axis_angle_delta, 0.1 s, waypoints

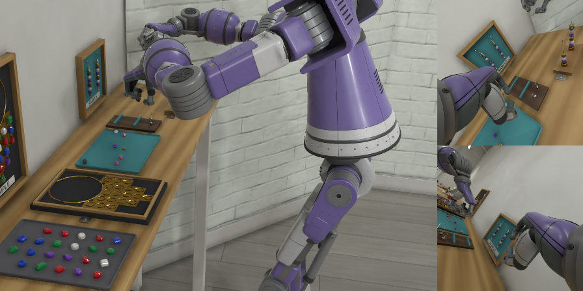R 614 -134 155, 26 62 -74, 30 68 67, 8, tips 17 31 106, 18 64 108, 6 43 74, -10 40 66. L 490 124 93, 0 0 -100, -94 34 0, 7, tips 18 -31 106, 18 -63 108, 6 -43 74, -10 -41 66. Base. Camera -265 1495 729, 32 -84 -44, -93 -37 4

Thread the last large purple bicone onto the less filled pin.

right position: 0.0 0.0 0.1; gripper: 0.8; thumb: 0.0 -0.1 0.0; index: 0.0 0.0 0.0; middle: 0.0 0.0 0.0; ring: 0.0 0.0 0.1
left position: 0.1 5.3 -1.4; rotation: -0.01 0.00 -1.00 5.7; gripper: 0.8; thumb: 0.0 0.0 0.1; index: 0.0 0.0 0.0; middle: 0.0 0.0 0.0; ring: 0.0 0.0 0.0
base: 0.0 0.0 0.0
